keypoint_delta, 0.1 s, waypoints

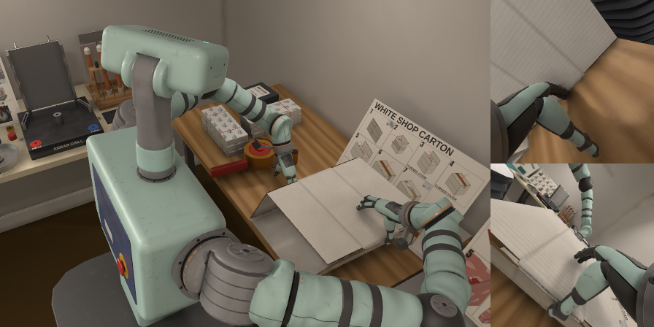R 314 812 747, -13 97 23, -48 -26 84, 81, tips 13 -11 101, 18 95 101, 3 96 102. L 124 980 1078, -7 99 13, -49 -14 86, 81, tips 13 13 102, 18 -97 100, 3 -97 103. Base. Camera 997, 0 64 77, 100 0 0

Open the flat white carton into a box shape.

R498498503500501502500499502t500504501i500500500m500500500 L500499498501500500503500501t500500500i500505503m500495498 B500499500
